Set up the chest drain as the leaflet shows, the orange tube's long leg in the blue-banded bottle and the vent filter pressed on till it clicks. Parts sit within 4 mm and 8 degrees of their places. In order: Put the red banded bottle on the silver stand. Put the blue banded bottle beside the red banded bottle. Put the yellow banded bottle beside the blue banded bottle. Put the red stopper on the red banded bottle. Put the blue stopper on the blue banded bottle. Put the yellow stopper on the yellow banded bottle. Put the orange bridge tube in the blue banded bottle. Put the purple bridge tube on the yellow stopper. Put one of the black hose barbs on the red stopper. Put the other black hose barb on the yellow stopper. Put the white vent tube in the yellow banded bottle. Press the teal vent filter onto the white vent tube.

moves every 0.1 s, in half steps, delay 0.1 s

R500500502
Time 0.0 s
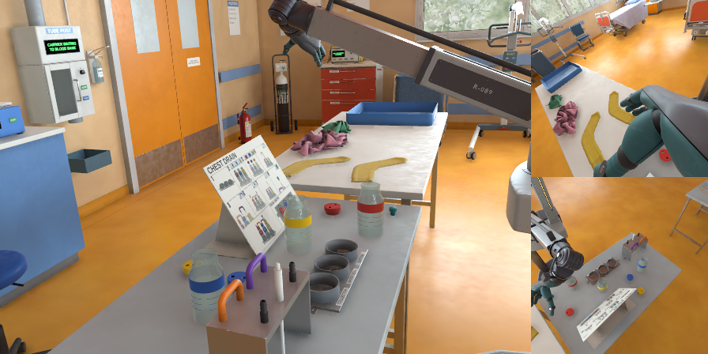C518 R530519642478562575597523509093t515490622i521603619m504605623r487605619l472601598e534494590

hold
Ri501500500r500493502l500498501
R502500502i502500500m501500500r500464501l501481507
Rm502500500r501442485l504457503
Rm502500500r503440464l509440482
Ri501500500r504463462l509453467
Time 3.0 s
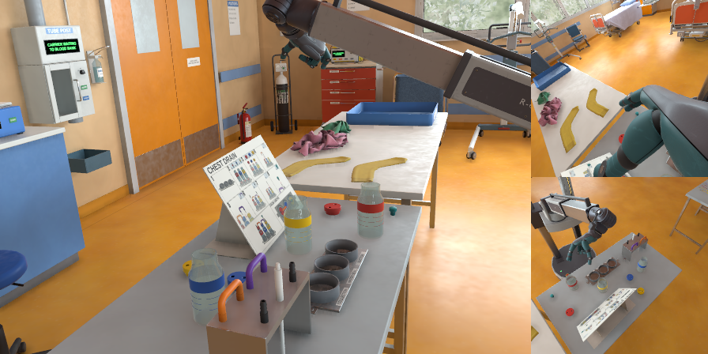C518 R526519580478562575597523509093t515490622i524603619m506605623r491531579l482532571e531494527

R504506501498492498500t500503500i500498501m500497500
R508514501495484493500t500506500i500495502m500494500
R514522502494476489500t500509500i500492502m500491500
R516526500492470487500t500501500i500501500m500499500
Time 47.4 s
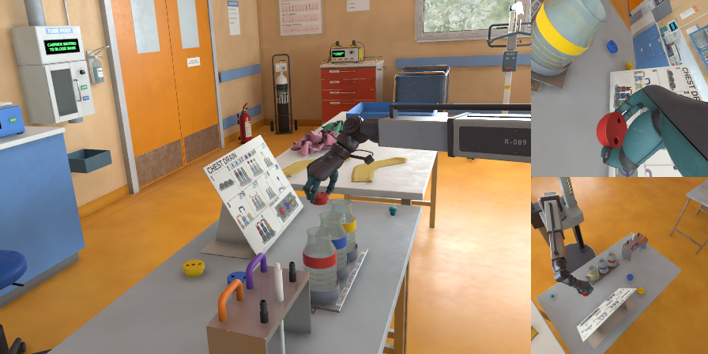C518 R533620581481594527419500442051t516513622i524579623m506578623r492529565l483531557e580571569

R462450405498492502500
R463450408498492502500
R467452408498492500500
R469450406500492500500
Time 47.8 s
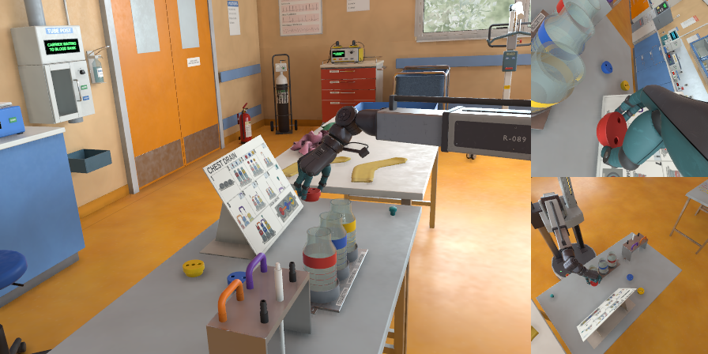C518 R525609560479594527422500438051t516513622i524579623m506578623r492529564l483531557e574562553

R474452405500492500500
R480454404498492500500
R487456399498492502500
R491460398498492502500
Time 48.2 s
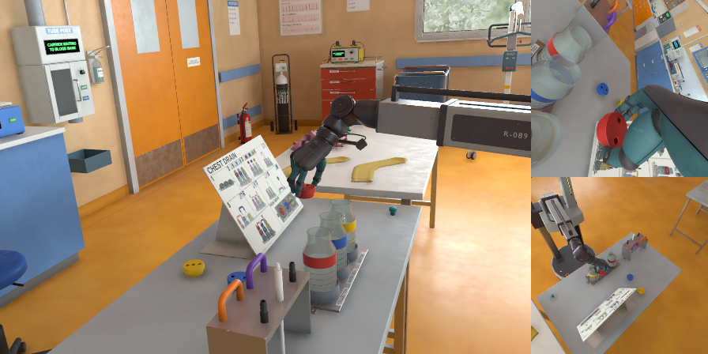C518 R520599540478594525425501434051t516513622i524579623m506578623r492529564l483531557e570553536

R497468396498494500500
R502476393498494500500
R508490392500492500500
R512504395500492500500
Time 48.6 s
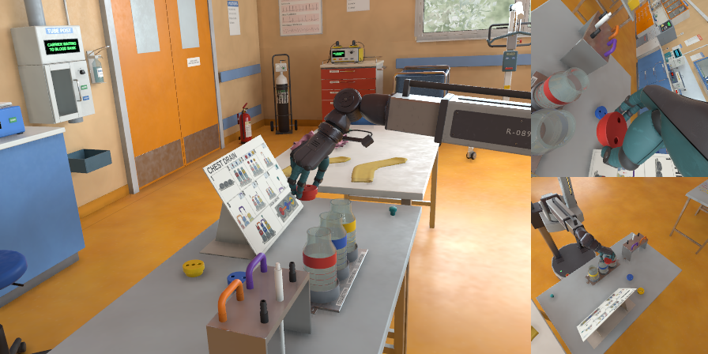C518 R520593517477594524428500430051t516513622i524579623m506578623r492529564l483531557e570547518

R515522399498492502500
R518536408498494502500
R516540434498494500500
R512534459
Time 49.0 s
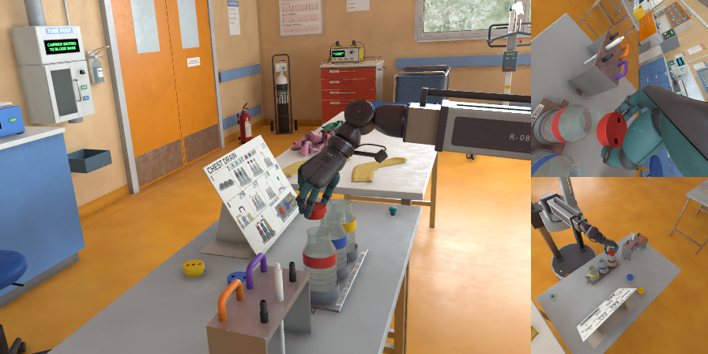C518 R523598496475594523432500427051t516513622i524579623m506578623r492529564l483531557e575551500

R507520483
hold
R500500502
hold
hold
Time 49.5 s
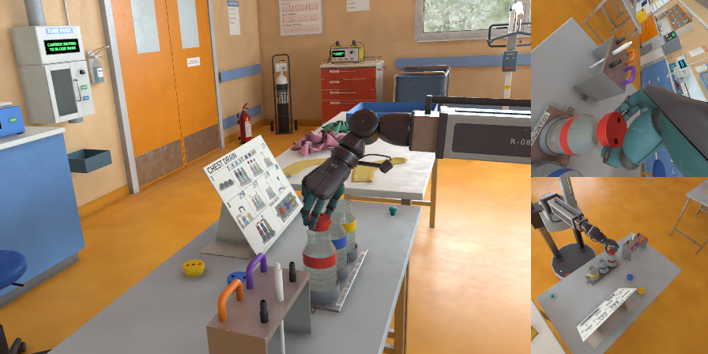C518 R524602492475594522433500426051t516513622i524579623m506578623r492529564l483531557e576555496

hold
hold
R501500504
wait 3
R499504504502498500500
R499510504504498499500
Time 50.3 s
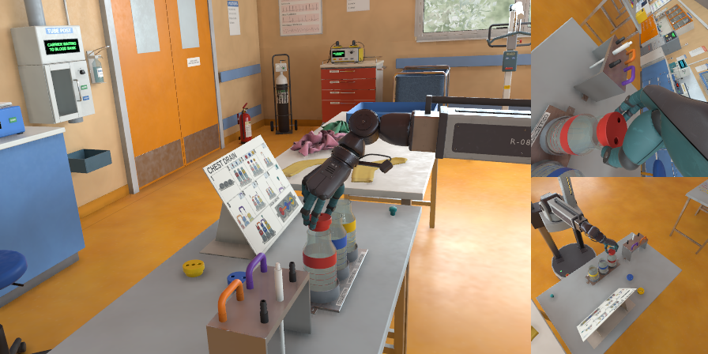C518 R525602492475594522433500426051t516513622i524579623m506578623r492529564l483531557e576555496

R499516504
R500518502
R500518502
R500516502
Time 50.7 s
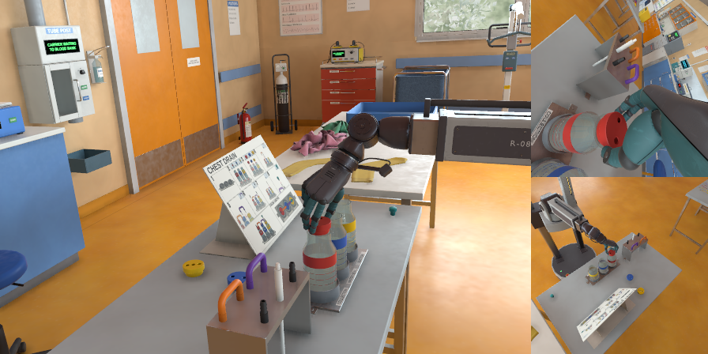C518 R524605493476594524434502425051t516513622i524579623m506578623r492529564l483531557e576557496

R500510502
hold
hold
hold
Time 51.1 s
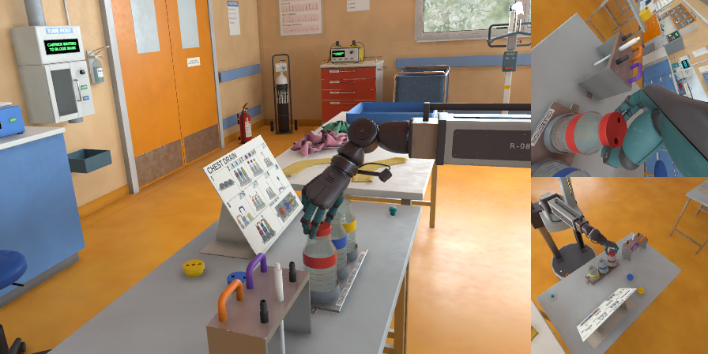C518 R524607492476594524434502425051t516513622i524579623m506578623r492529564l483531557e576559495

Rt500509499i499496500m500494499r500500499
Rt501500500i500499500m500499500r500500501
Rt500499500i500501500m500501500r499500500
Rr500500499
Rt499499500i500501500m500501500r500500499
Ri500501500m500501500
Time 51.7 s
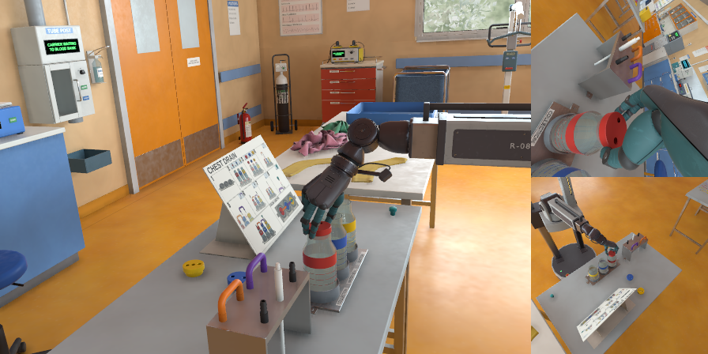C518 R524607492476594524434502425054t516511623i524581623m506580623r492529564l483531557e576559495

Rt500495500i500505500m500505500r500500501
Rt500493499i500508500m500509500r499501505l499501504
Rt500492499i500510499m500512500r499501506l500500506
Ri500508499l500500510
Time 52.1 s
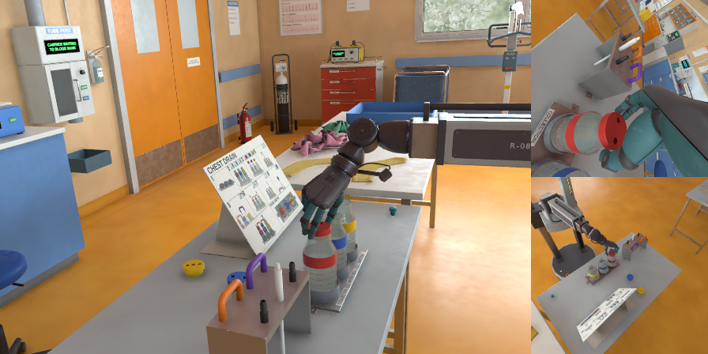C518 R524607492476594524434502425064t516506623i524586623m506585623r492529566l483531558e576559495

Rt499498500r500500506l500500506
Rr500500505l500501504
R500490502r500501503l500501502
R500472502r500501503l500501502
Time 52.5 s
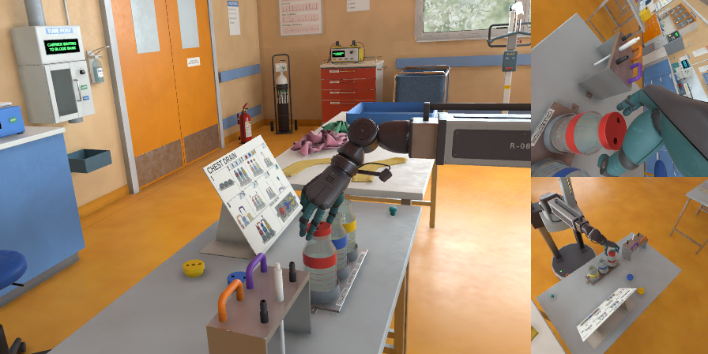C518 R524607492476594524434502425077t515501622i524593622m506593623r492529574l482532566e576559495

R493464507500498500500l500501502
R480468515500494500500r500501502l500500504
R453482527500490498500
R427498542500488498500l500500501
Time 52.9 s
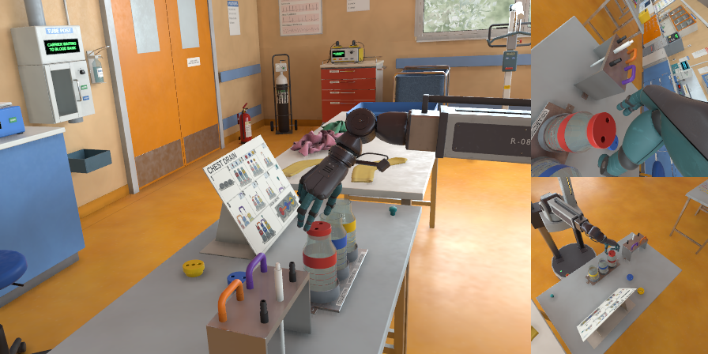C518 R522601493475594524435502424077t515502622i524594622m506593623r492531577l482532569e574554497

R410520545500486498500l500500501
R407544539500484500500
R411562529498484500500
R416570524498486502500
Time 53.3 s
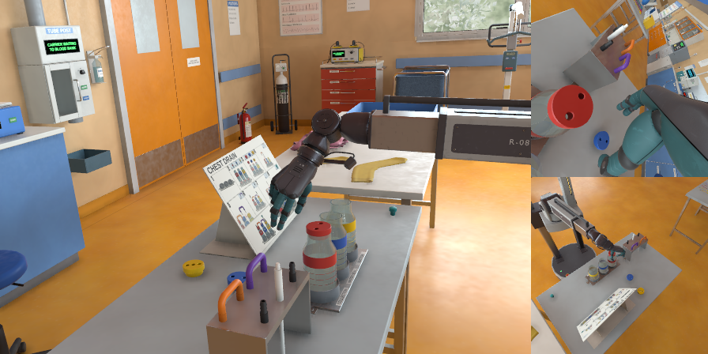C518 R505605501474594521443503418077t515502622i524594622m506593623r492531578l482532570e554556507

R418574520498488502500
R420578518498486502500
R427582517500486502500
R433586516500488502500
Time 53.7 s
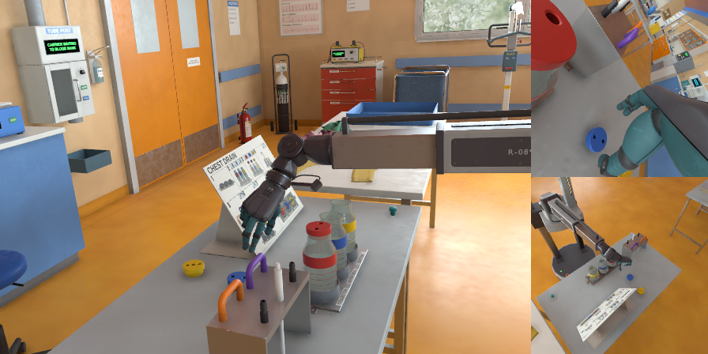C518 R487620505473595517452502412077t515502622i524594622m506593623r492531578l482532571e534569514

R447578514497490504500
R464562511497492504500
R483538508500494502500
hold
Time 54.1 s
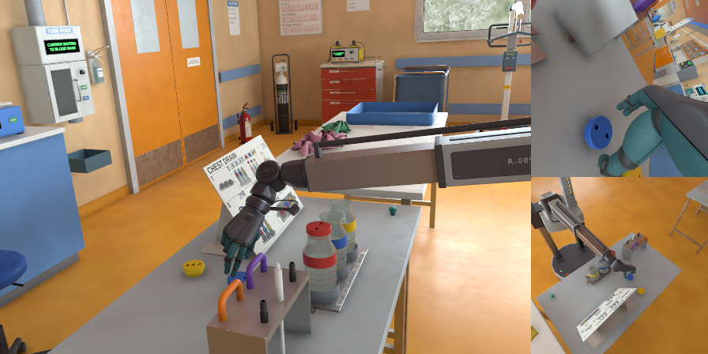C518 R475637508470594514459500409077t515502622i524594622m506593623r492531578l482532571e521584519

R502502502500500502500
hold
hold
hold
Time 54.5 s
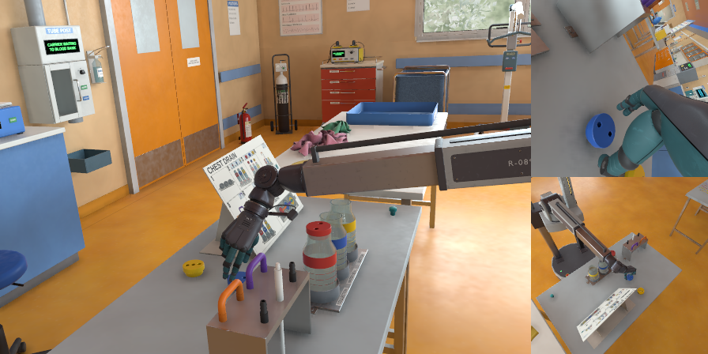C518 R475638508469594513460500408077t515502622i524594622m506593623r492531578l482532571e521586520

R500514500t500502500i500498500m500499500
R500530498t500503500l501500500
R500536498t501509500i499496501m500496500r500499497l501500498
R500530500t500501500i500499501m500499500r499500500l501500500
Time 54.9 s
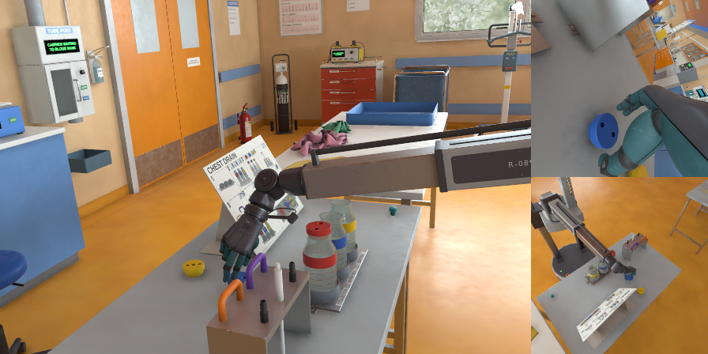C518 R475642508469594513460500408074t515503622i524592622m506593623r492531578l482532571e521589519

R500518502
hold
hold
hold
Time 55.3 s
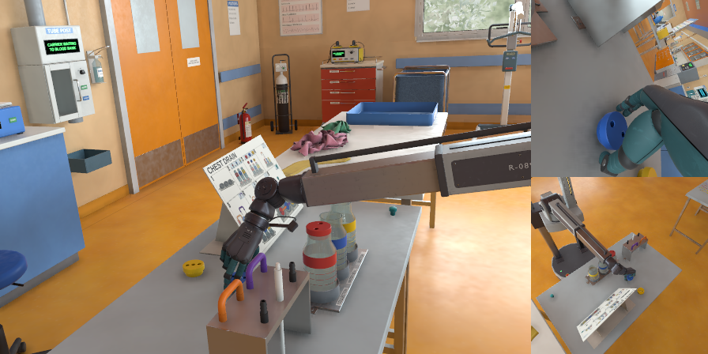C518 R474646508469594513460500408072t515504622i524591623m506591623r491531578l482532570e520593519

hold
Rt500501500i500498500m500499500
Rt500504500i500495500m500495500
Ri500494500
Rt500504500i500493500m500495500
Rt500503500i500493500m500495500
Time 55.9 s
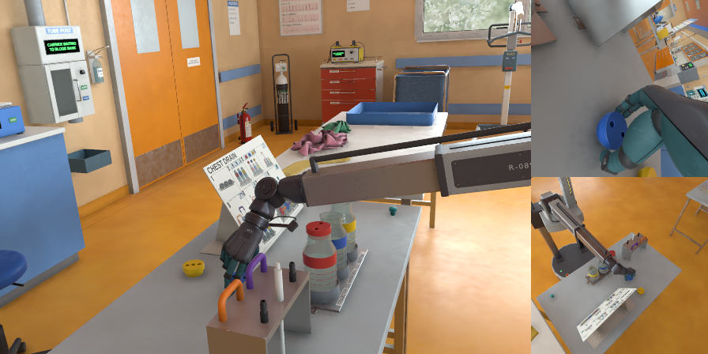C518 R474646508469594513460500408063t515508622i524585623m506587623r491531578l482532570e521593519

Ri500493500m500495500
Rt500503500i500494500m500495500
Rt500502500i500499500m500495500
Rt500499500m500495500
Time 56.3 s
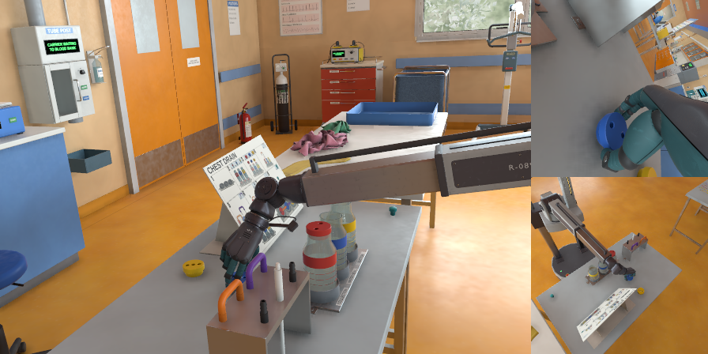C518 R474646508469594513460500408055t515510622i524579623m506581623r491531578l482532570e521593519

Rm500494500
Rt500503499i499499500m500499499
Rt500512499i499495500m500497499r500500498l501500499
Rt501519498i499492500m500494499r501499496l501499497
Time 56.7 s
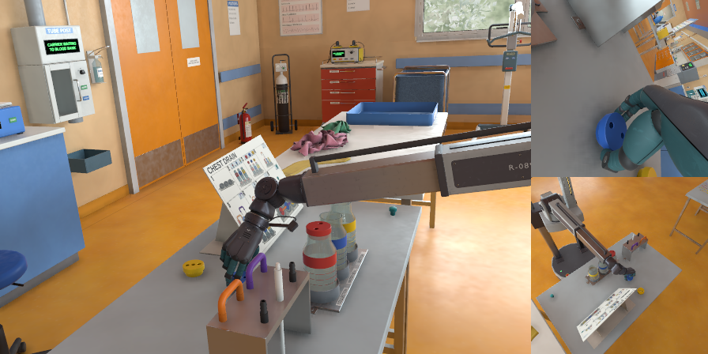C518 R474646508469594513460500408054t515510622i524579623m506578623r491531578l482532570e520593519

Rt501520497i499489499m500490498l502499496
R502496502r500499496l502499496
R502478502500504498500t501519496i499488499m500488497r500499496l502500496
R503456505500510498500m500489497r500499496l501499496
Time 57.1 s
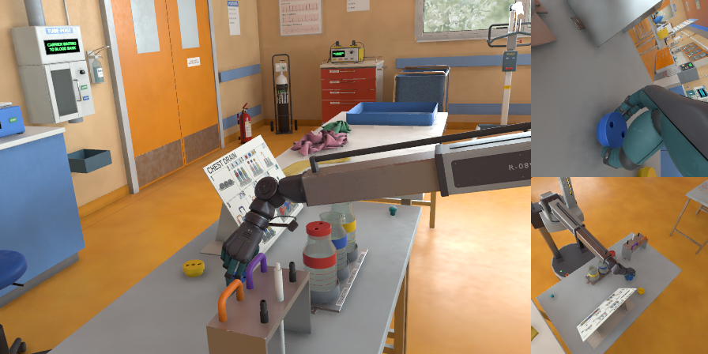C518 R474645508469594513460500408051t515513622i524579623m506578623r492530574l483531565e521592519

R510438512498520498500r500499496l501499496
R517426519498530498500r500499496l501500496
R523428520498536498500r500499496
R530430519498538498500r500499496
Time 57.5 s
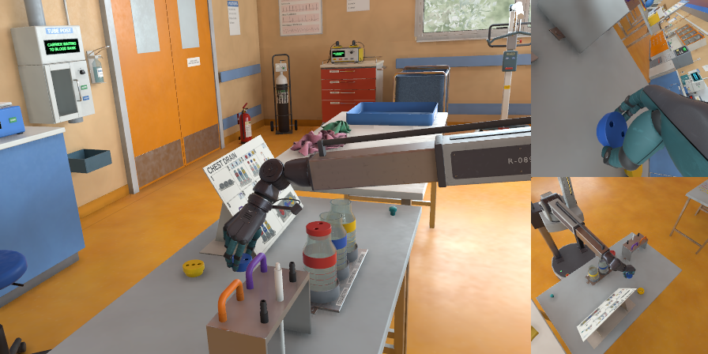C518 R477632510474595518445500416051t515513622i524579623m506578623r492529570l484530560e524582518

R536438516500538498500r500499496l500500498
R539444512502540500500
R542450506502540500500
R544454505502538500500r500500497l500501499
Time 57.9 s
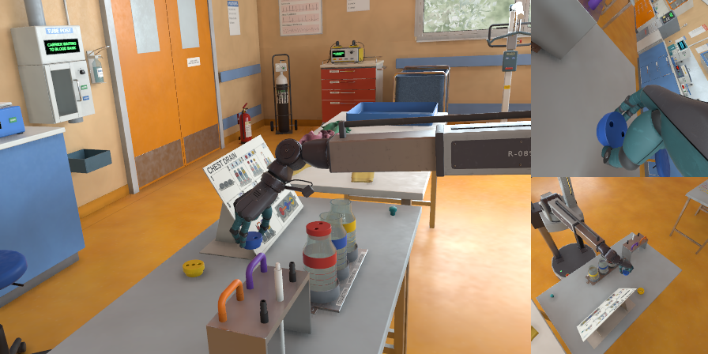C518 R485619513481595525423501436051t515513622i524579623m506578623r492528567l484530557e535570514

R544456505502538500500
R544458505502538502500
R544458505500538502500
R546456505500538500500r500501498
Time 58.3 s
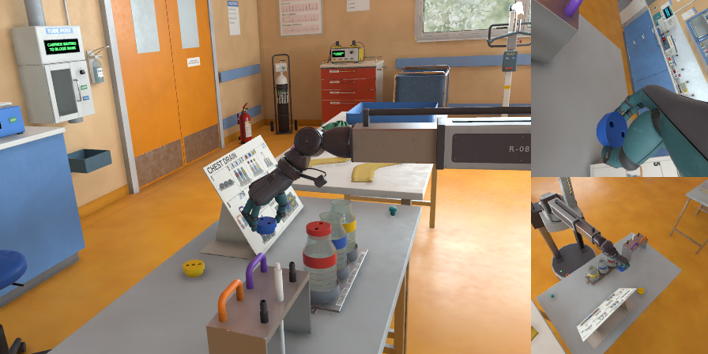C518 R494610514487595530408501460051t515513622i524579623m506578623r492528565l483531556e547562506

R545458507502538498500
R545458507502540500500
R547458507500540500500
R549460507500538498500
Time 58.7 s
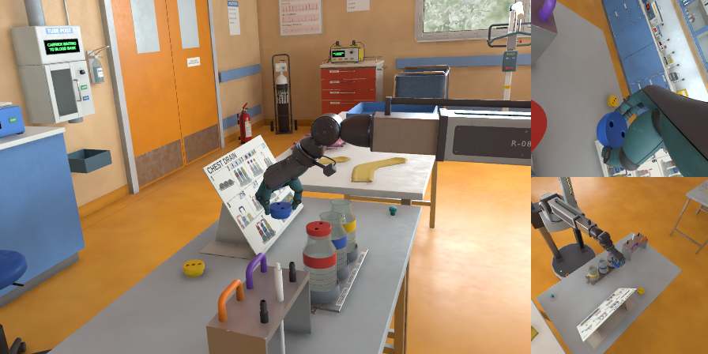C518 R504601515496594533401500487051t515513622i524579623m506578623r492529564l483531556e556555499

R553466508500538498500
R555474508502540498500
R564488507502540498500
R568504506500538498500
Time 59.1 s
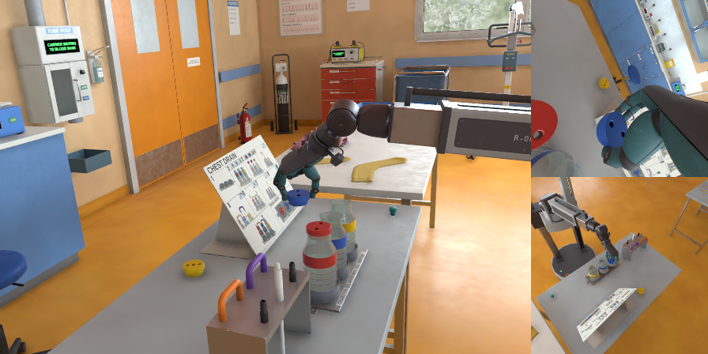C518 R516595517506594533401500516051t515513622i524579623m506578623r492529564l483531556e564549493

R570522502500538500500
R565532498500536500500
R551534496500530498500
R533526497500520498500
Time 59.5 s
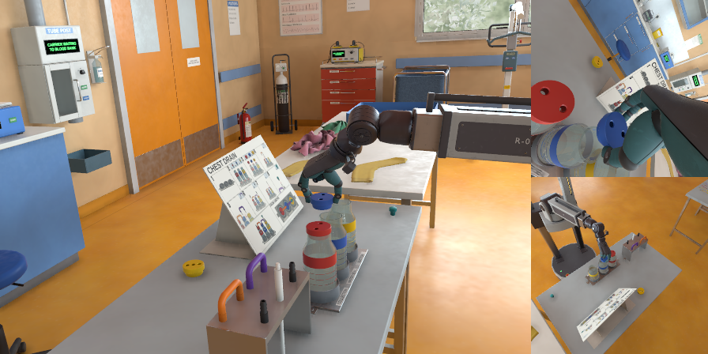C518 R531599516513594530409499542051t515513622i524579623m506578623r492529564l483531556e574552487

R516516498500510498500
hold
hold
R500500502
R502502502
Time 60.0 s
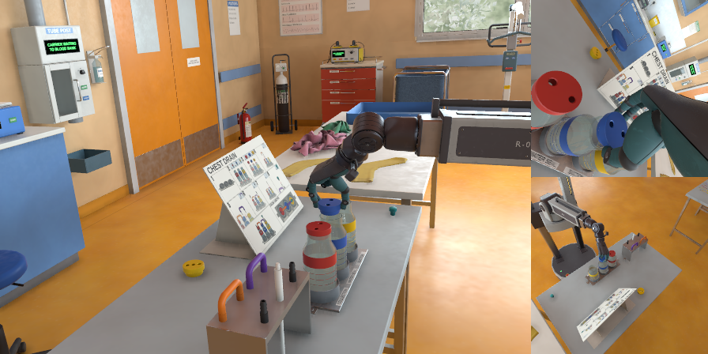C518 R534602516516594530412500548051t515513622i524579623m506578623r492529564l483531556e576555485

R501506504496502501500
R503510505491504503500
R501514504
R502518502
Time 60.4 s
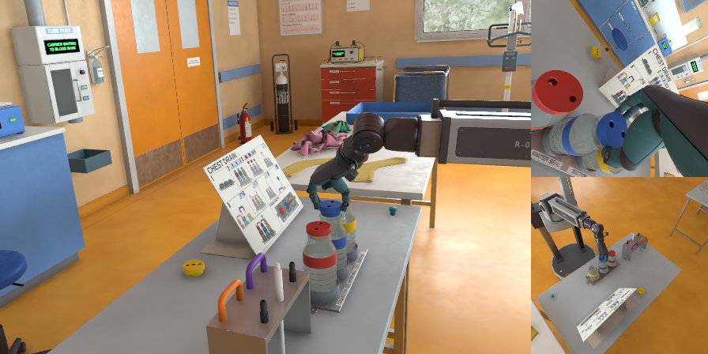C518 R534603516515595526413500549051t515513622i524579623m506578623r492529564l483531556e577555486

R500518502
R500518502
hold
hold
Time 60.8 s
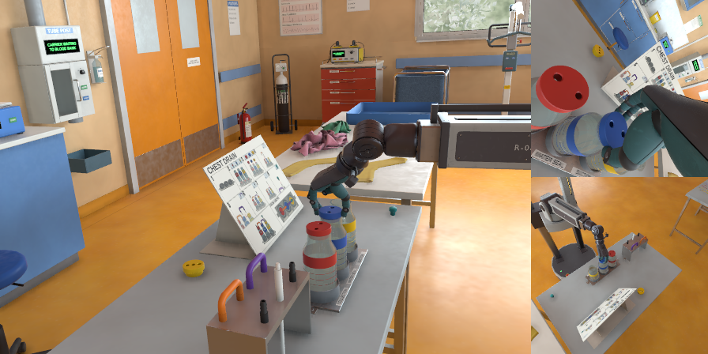C518 R534607516515595526413500549051t515513622i524579623m506578623r492529564l483531556e577558486

hold
Rt501509499i499494500m500494499
Rt499500500i500499500m500499500r500500501
Rt500499500i500501500m500501500r500500501
Rr500500499
Rt500500499i500501500m500501500r500500499
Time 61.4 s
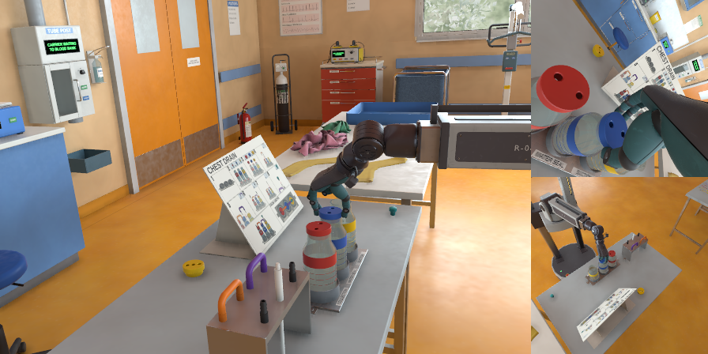C518 R534607516515595526413500549054t515511623i524580623m506580623r492529565l483531556e577558486

Rt500499500i500501500m500501500
Rt500495500i500505500m500505500r500500501
Rt500491500i500508500m500509500r500500503l500500502
Rt500491500i499510499m500511500r499502509l499500507
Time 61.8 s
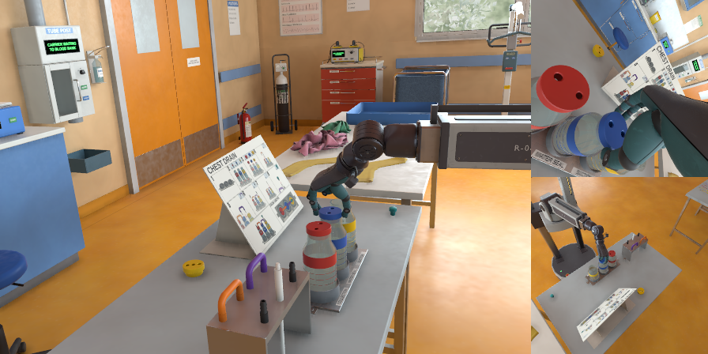C518 R534607516515595526413500549058t515509622i524583623m506582623r493529565l483531556e577558486

Ri499507499m500508500l499501511
Rt500499500r499502508l499501510
Rr500501505l500501507
R502490502r500501503
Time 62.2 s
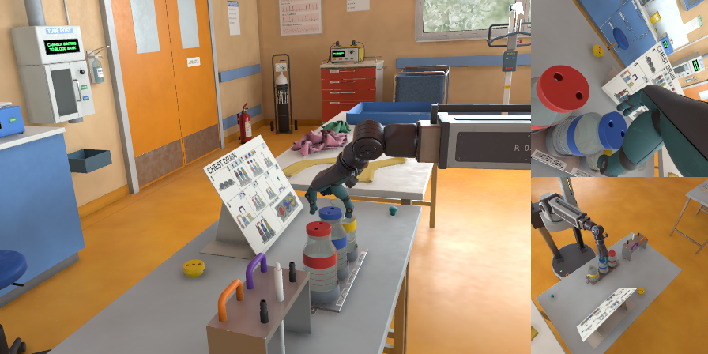C518 R534607516515595526413500549077t515501622i523593622m506593623r492531574l482531566e577558486

R502468502l500501502
R499454504l500501502
R499454504
R500466502
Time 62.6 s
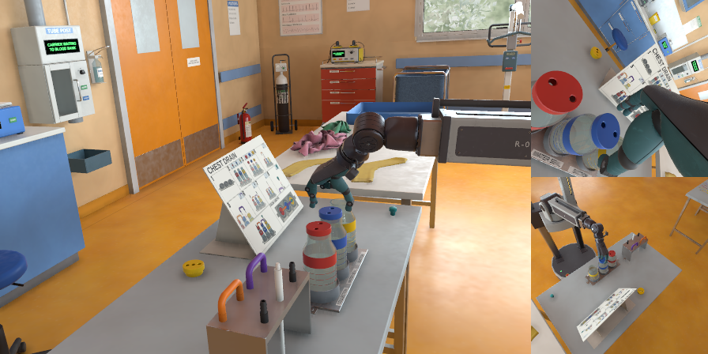C518 R534601516515595526413500549076t515502622i523593622m506593623r492532578l482532570e577554486

R500482502
hold
hold
hold
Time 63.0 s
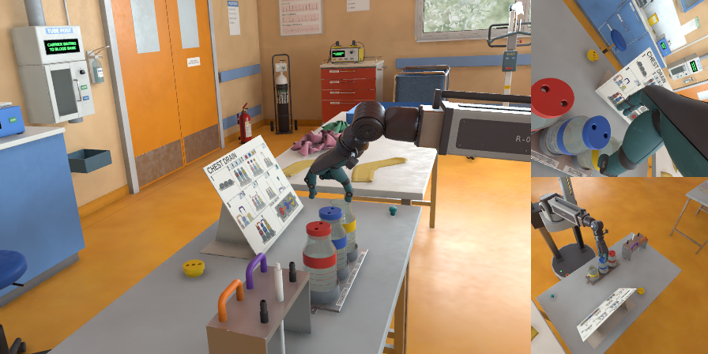C518 R534597516515595526413500549076t515502622i523593622m506593623r492532578l482532570e577550486

B502504500
B506515500
B513529500
B518541500
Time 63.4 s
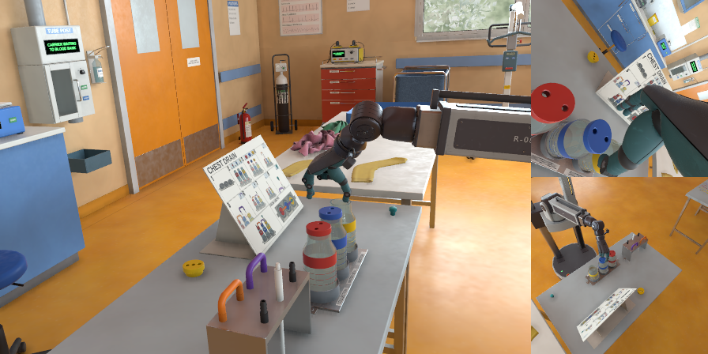C518 R531596514515595526413500549076t515502622i523593622m506593623r492532578l482532570e574550485

B521546500
B520544500
B516536500
B511524500
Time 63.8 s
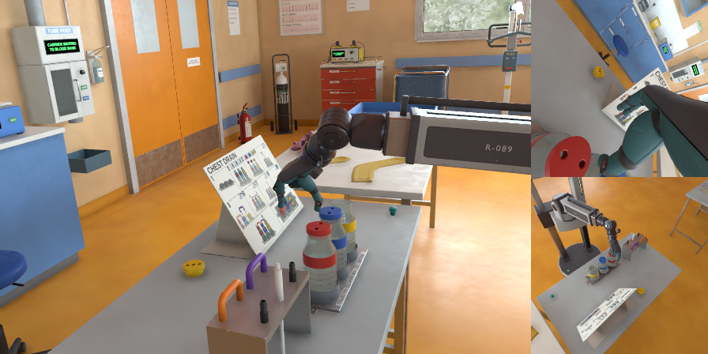C518 R513597503515595526413501549076t515502622i523593622m506593623r492532578l482532570e557550475

hold
hold
hold
hold
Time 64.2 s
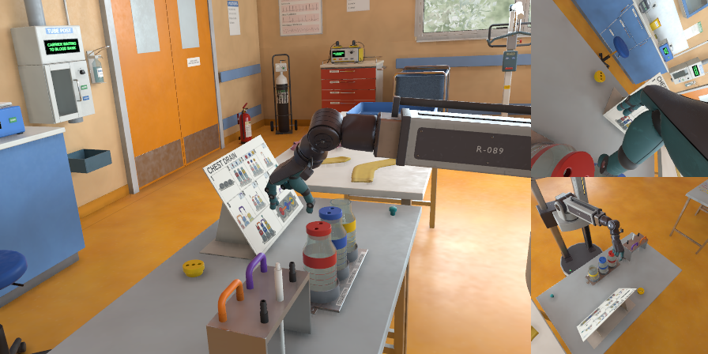C518 R510597502515595526413500549076t515502622i523593622m506593623r492532578l482532570e552550472

hold
hold
hold
R478502513500498500500
